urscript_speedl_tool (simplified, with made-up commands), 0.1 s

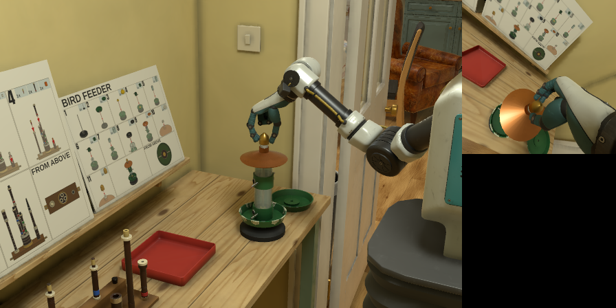R 92 568 1588, -1 100 0, -91 0 42, 29, tips 16 24 124, 24 69 126, 6 69 126, -10 40 62, -22 40 55. Base. Camera 1623, 0 36 93, 100 0 0

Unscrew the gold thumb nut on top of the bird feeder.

speedl(in_tool([0.001, 0.003, 0.003, -0.01, 0.03, 2.01]), a=5)
rq_move(178)
set_thumb([0.000, 0.000, 0.000])
set_index([0.000, 0.000, 0.000])
set_middle([0.000, 0.000, 0.000])
set_ring([0.001, 0.000, 0.012])
set_little([0.002, 0.003, 0.009])
set_base([0.000, 0.000, 0.00])
